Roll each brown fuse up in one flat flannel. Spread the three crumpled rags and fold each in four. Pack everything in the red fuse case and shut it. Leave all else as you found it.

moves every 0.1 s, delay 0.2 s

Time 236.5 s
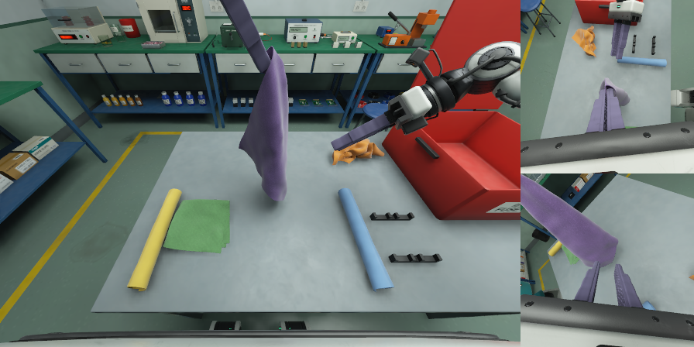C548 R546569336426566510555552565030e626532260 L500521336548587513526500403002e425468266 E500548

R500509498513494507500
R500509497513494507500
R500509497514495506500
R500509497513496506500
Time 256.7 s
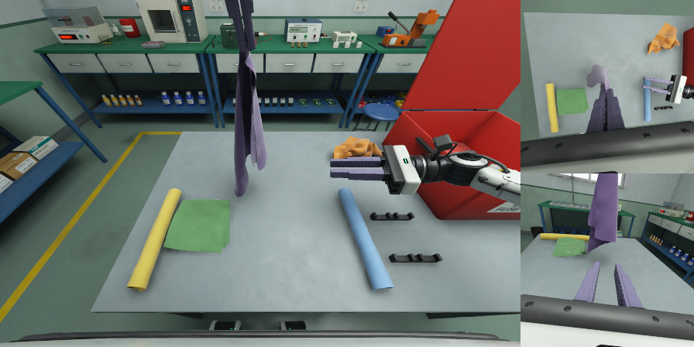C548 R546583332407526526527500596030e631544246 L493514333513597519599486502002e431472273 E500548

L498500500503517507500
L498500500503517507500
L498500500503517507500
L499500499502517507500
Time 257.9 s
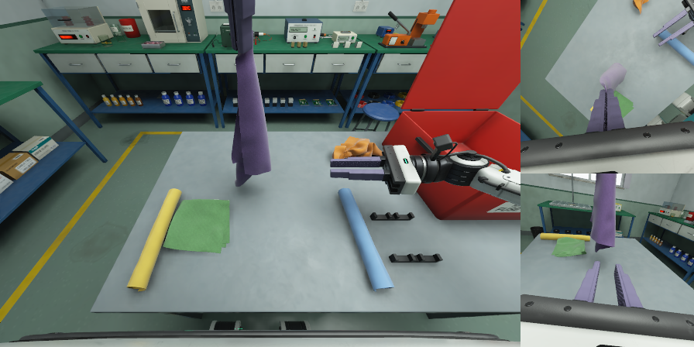C548 R546583332407526526527500596030e631544246 L490514333498597525570519431002e434473275 E500548

L499500499500516508500
L499500499500516508500e504498498
L499500500500515507500
L498499500500515507500
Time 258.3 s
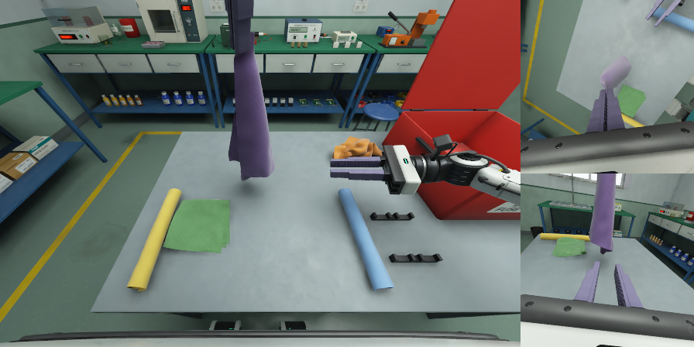C548 R546583332407526526527500596030e631544246 L490515332493596526548526416002e436473275 E500548

L498500500499515507500
L499500500499515507500
L499500500499514507500
L499500499499513507500
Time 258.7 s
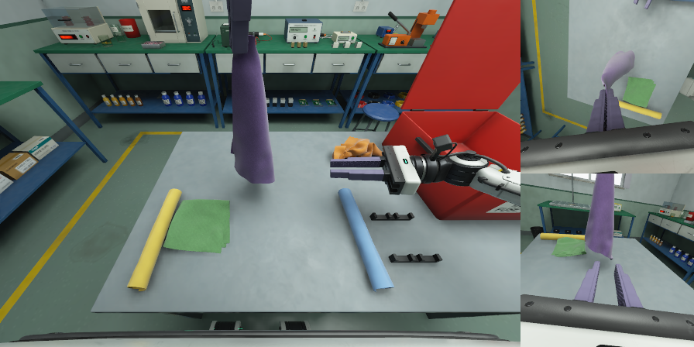C548 R546584332407526526527500596030e631544246 L489515333489596527525529408002e437474275 E500548

L499500499499513506500
L499500500499513506500
L499500500499512506500
L499500500498512506500
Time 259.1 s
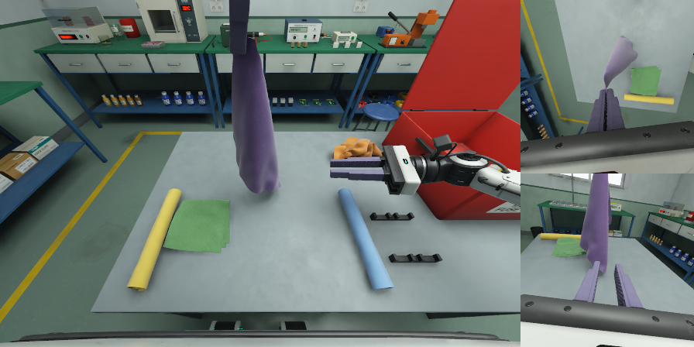C548 R546584332407526526527500596030e631544246 L489515332485595529503529404002e438474276 E500548

L499500500498512506500
L499500500499511505500
L499500499499510505500
L499500499499509505500
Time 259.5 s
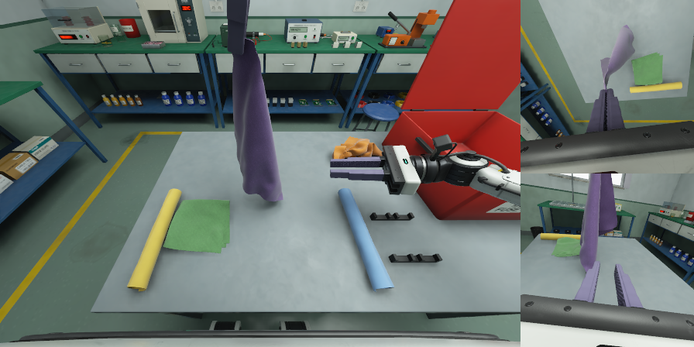C548 R546584332407526526527500596030e631544246 L488515332482594530483527405002e439474276 E500548

L499500500498509505500
L499500500498508505500e504497497
L500500500499508504500
L500499499499507504500e502496495
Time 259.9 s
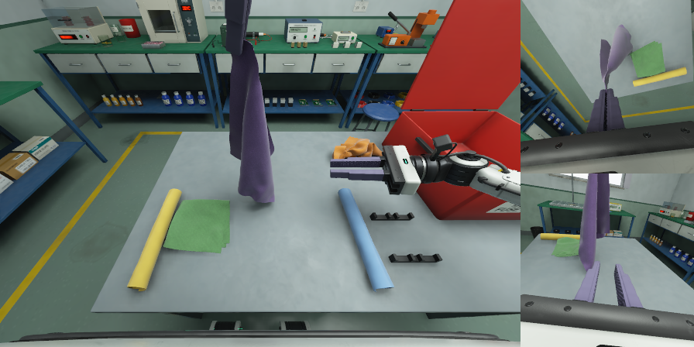C548 R546584332407526526527500596030e631544246 L488515332479593530468522408002e440474276 E500548

L499500500499506503500
hold
L500500500
L500500500500501500500
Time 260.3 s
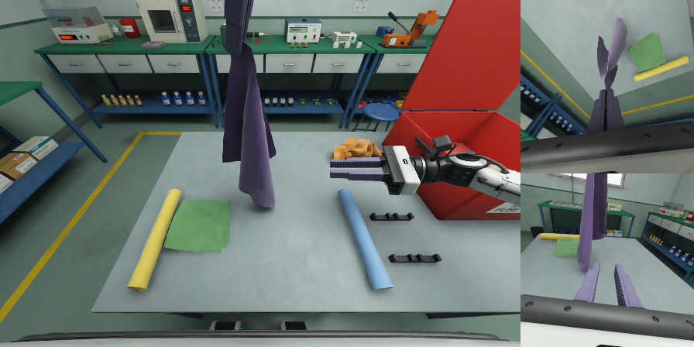C548 R546584332407526526527500596030e631544246 L488515332477592531460520411002e441473275 E500548

hold
hold
hold
hold
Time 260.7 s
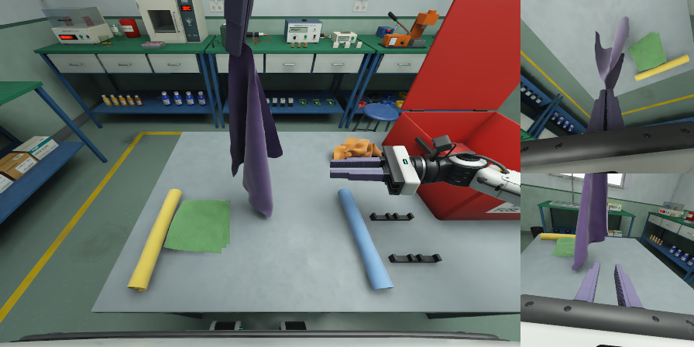C548 R546584332407526526527500596030e631544246 L488515332477592531459520411002e440473275 E500548

hold
hold
hold
hold
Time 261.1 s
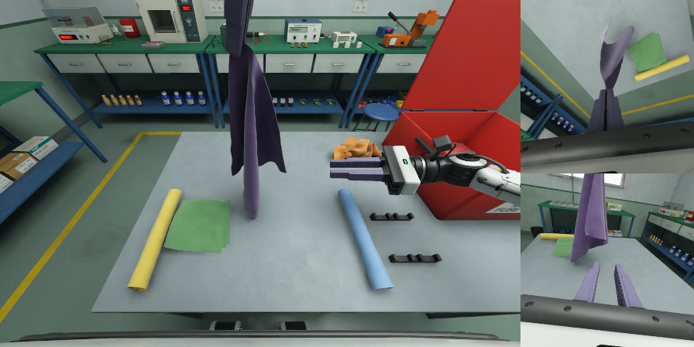C548 R546584332407526526527500596030e631544246 L488515332477592531459520411002e440473275 E500548

hold
hold
hold
hold
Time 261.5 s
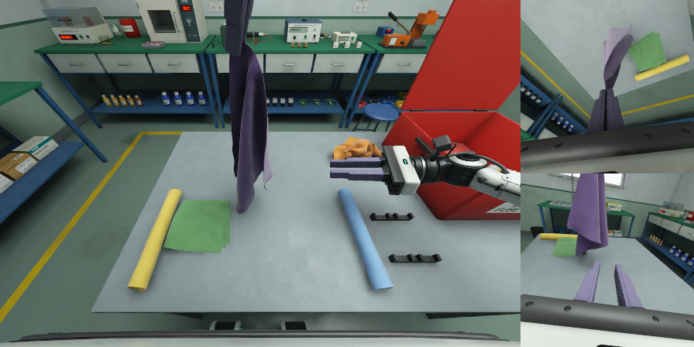C548 R546584332407526526527500596030e631544246 L488515332477592531459520411002e440473275 E500548

hold
hold
hold
hold
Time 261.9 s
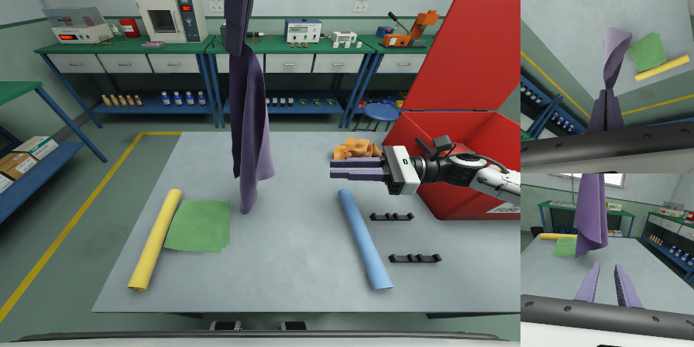C548 R546584332407526526527500596030e631544246 L488515332477592531459520411002e440473275 E500548

hold
hold
hold
hold
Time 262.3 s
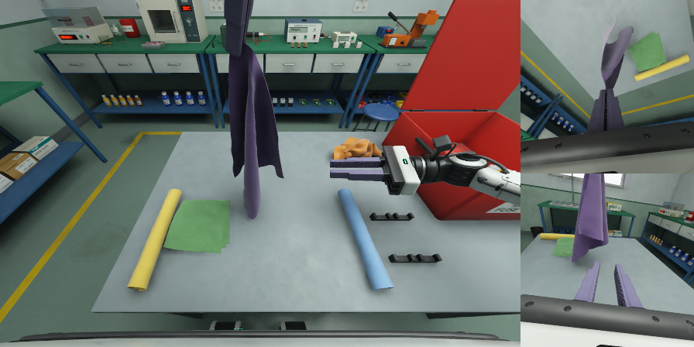C548 R546584332407526526527500596030e631544246 L488515332477592531459520411002e440473275 E500548

hold
hold
hold
hold
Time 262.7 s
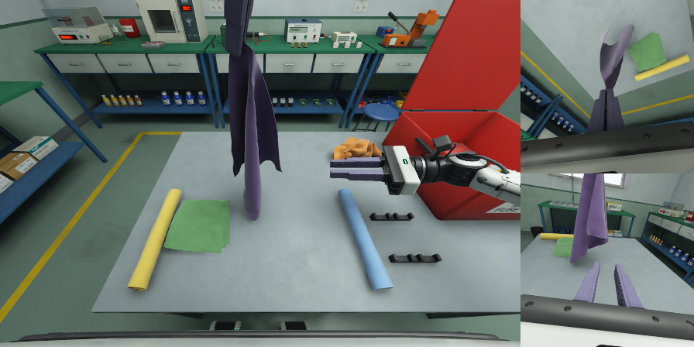C548 R546584332407526526527500596030e631544246 L488515332477592531459520411002e440473275 E500548

hold
hold
hold
hold
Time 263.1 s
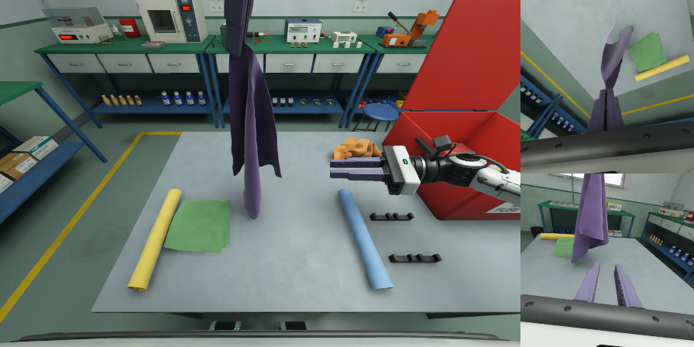C548 R546584332407526526527500596030e631544246 L488515332477592531459520411002e440473275 E500548

hold
hold
hold
hold
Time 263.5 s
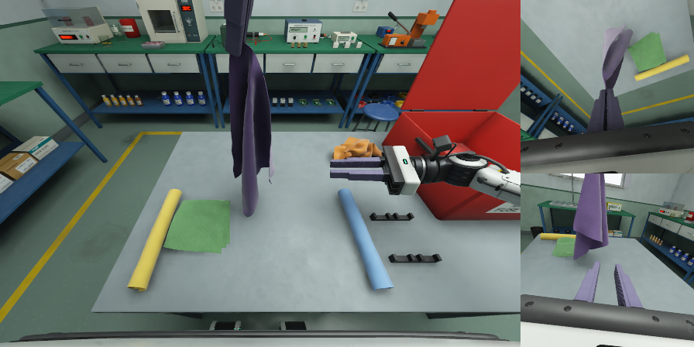C548 R546584332407526526527500596030e631544246 L488515332477592531459520411002e440473275 E500548

hold
hold
hold
hold
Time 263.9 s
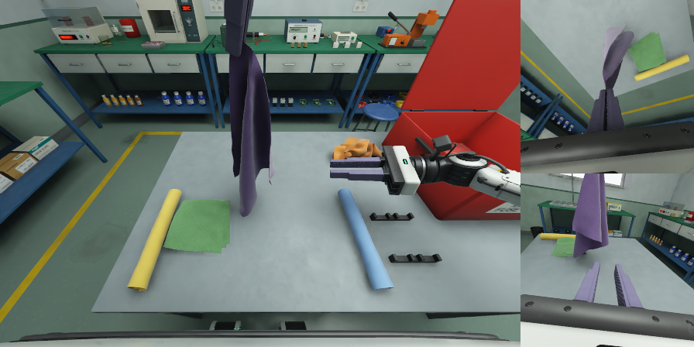C548 R546584332407526526527500596030e631544246 L488515332477592531459520411002e440473275 E500548

hold
hold
hold
hold
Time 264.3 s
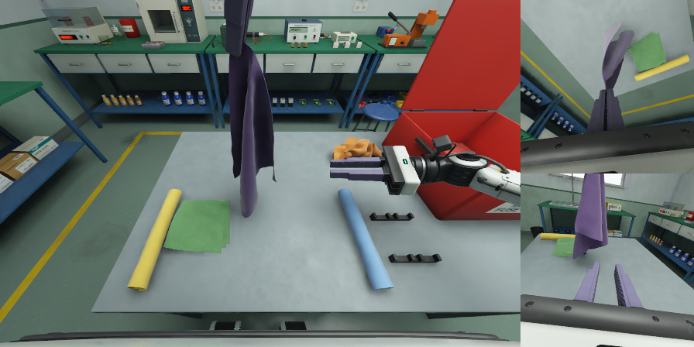C548 R546584332407526526527500596030e631544246 L488515332477592531459520411002e440473275 E500548

hold
hold
hold
hold
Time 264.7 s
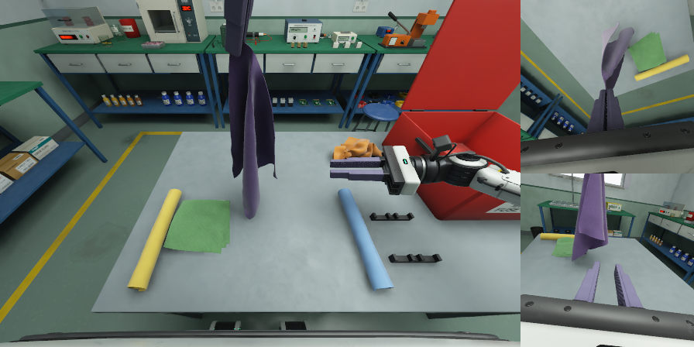C548 R546584332407526526527500596030e631544246 L488515332477592531459520411002e440473275 E500548

hold
hold
hold
hold
hold
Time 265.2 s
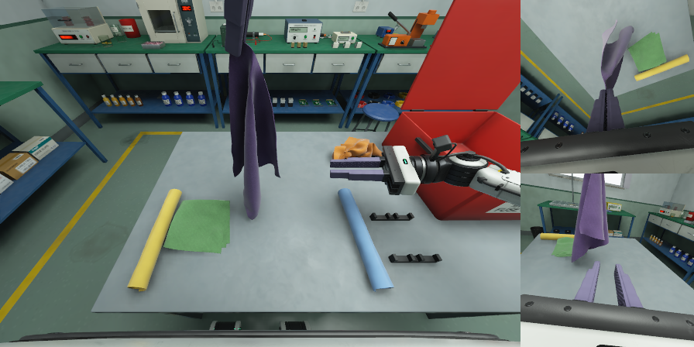C548 R546584332407526526527500596030e631544246 L488515332477592531459520411002e440473275 E500548

hold
hold
hold
hold
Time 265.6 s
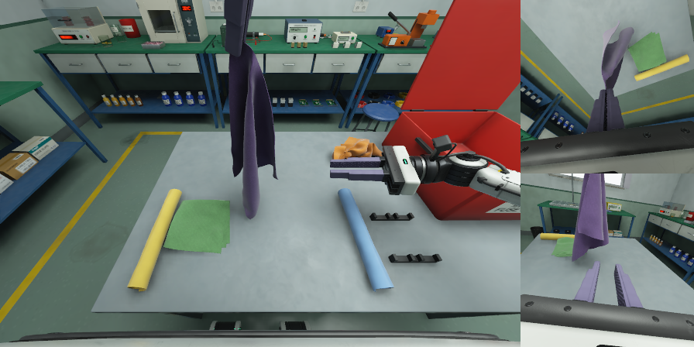C548 R546584332407526526527500596030e631544246 L488515332477592531459520411002e440473275 E500548

hold
hold
hold
hold
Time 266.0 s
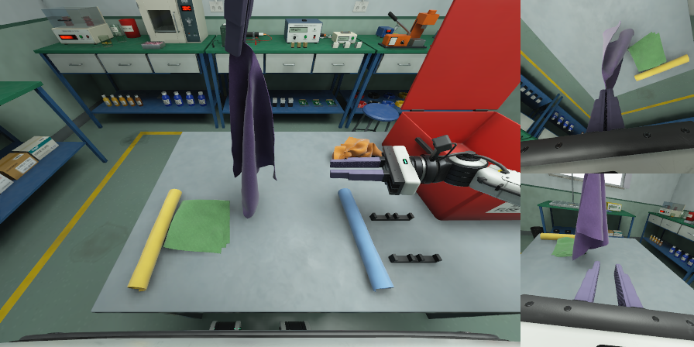C548 R546584332407526526527500596030e631544246 L488515332477592531459520411002e440473275 E500548

hold
hold
hold
hold
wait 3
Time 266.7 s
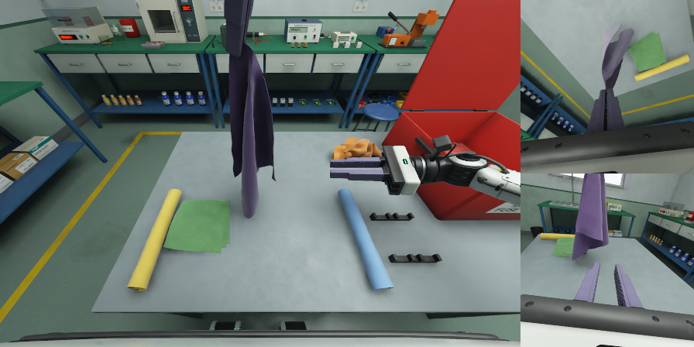C548 R546584332407526526527500596030e631544246 L488515332477592531459520411002e440473275 E500548

hold
hold
hold
hold
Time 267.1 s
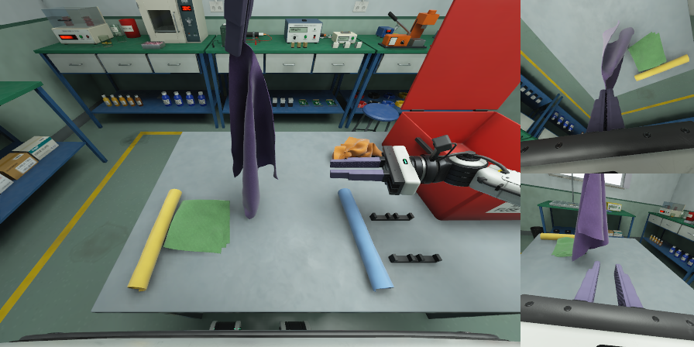C548 R546584332407526526527500596030e631544246 L488515332477592531459520411002e440473275 E500548

hold
hold
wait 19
R497499500500501500500 L500499501500498500500
R494497499500502500500 L499499501501497499500
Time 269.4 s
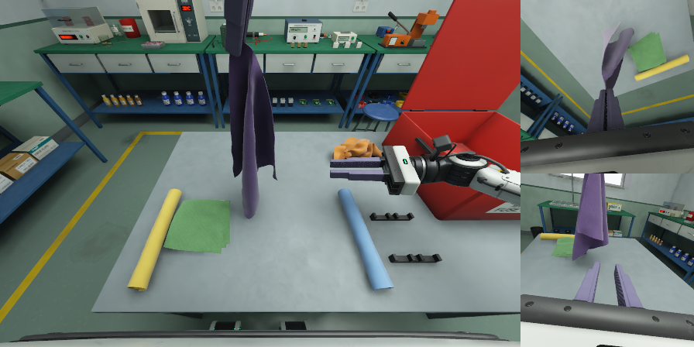C548 R546584332407526526527500596030e631544246 L488515332477592531459520411002e440473275 E500548

R493496499500503500500 L499500502501496499500
R492496499500504500500 L499500502501495499500
R491496499500504500500 L500501503501495498500e503499497
R491496498500504500500 L500500503501495498500
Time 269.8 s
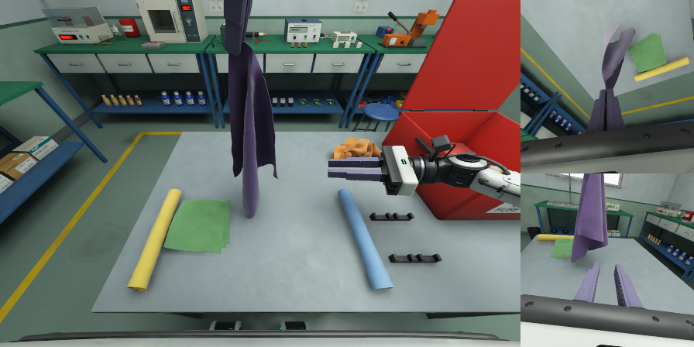C548 R544583332408526529530500595030e632543244 L487515333477592531464521409002e441473275 E500548

R491495498500505500500 L499499503501494498500
R490495499500505500500 L499500503502494499500
R489496499500505500500 L499501503502494499500
R489495498500505500500 L499500503501494498500
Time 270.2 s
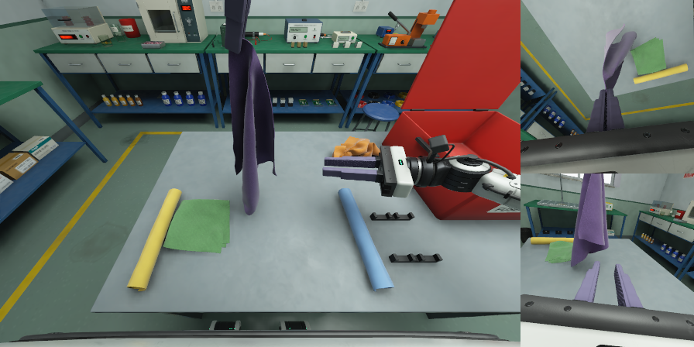C548 R540580331410526536537500593030e632542242 L487514334477592530473524407002e442473274 E500548

R489495498500506500500 L499500503501493498500
R489495499500506500500 L499500503502493498500
R489495499500505500500 L499500503502494498500
R489494498500505500500 L499499503502494498500
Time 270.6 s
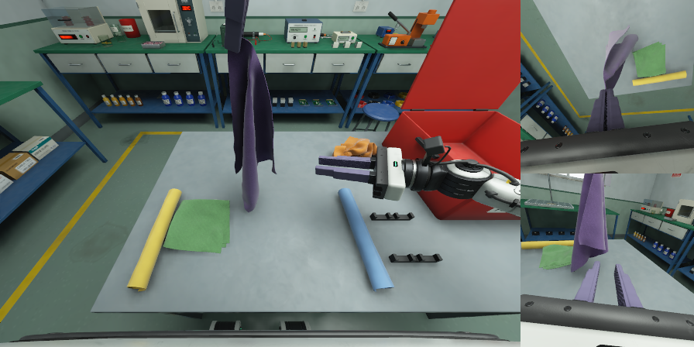C548 R535578330414526543545500589030e633541240 L487515335476592530483526405002e443473275 E500548

R489495498500505500500 L499500503501493498500
R489495499500505500500 L499500503501494498500
R490496499500505500500 L499500503502494498500
R490495499500505500500 L499500503502494499500
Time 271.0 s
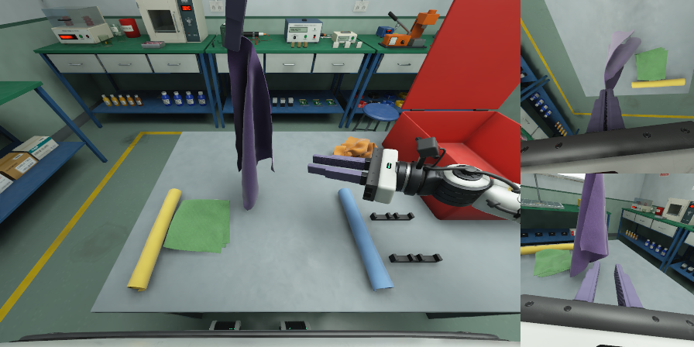C548 R530576330417526550552500586030e633540241 L486515337476593529493529404002e444474275 E500548

R490495498500504500500 L499500503501495499500
R491495498500503500500 L500500503501495498500
R492496499500503500500 L500500502501495498500
R493497499501503500503 L499500502501496499500
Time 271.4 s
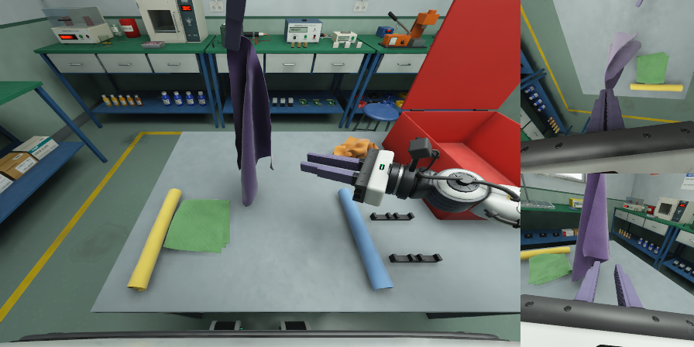C548 R525574329421526556558500582030e633536244 L486515338476592529502531405002e445474275 E500548

R494498499500503500500 L499500502501497499500
R496498499500503500500 L500500501501497499500
R498499500
L500499500
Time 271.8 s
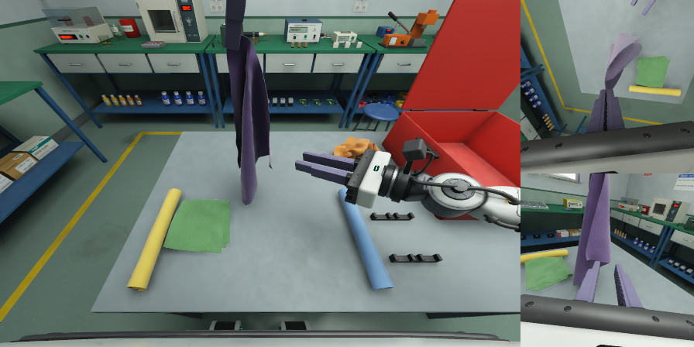C548 R523572329424526559561500579033e632531247 L486515339476592529508532406002e445474275 E500548

hold
hold
hold
hold
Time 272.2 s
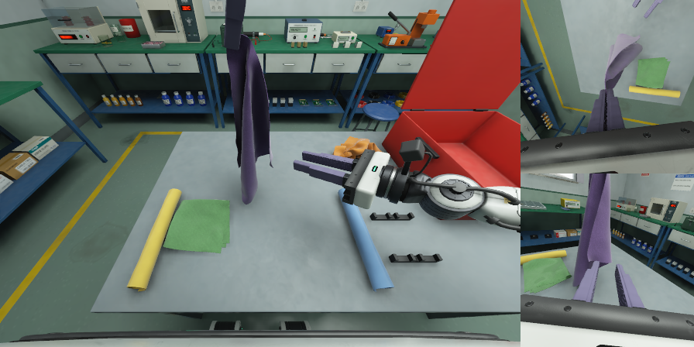C548 R522572329424526560562500578033e632531247 L486514339476592529509532406002e445474275 E500548

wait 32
R496500498
R492501496500501500503
R490501494500502500500
R489501493500502500500
R488502493500502500500
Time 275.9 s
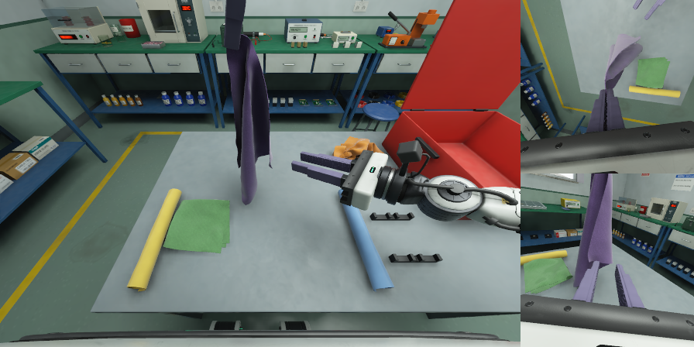C548 R520573328425526561563500578033e631529250 L486514339476592529509532406002e445474275 E500548

R487502493
R487502494500501500500e494503513
R488502494500502500500e493502514
R489502495500501500503
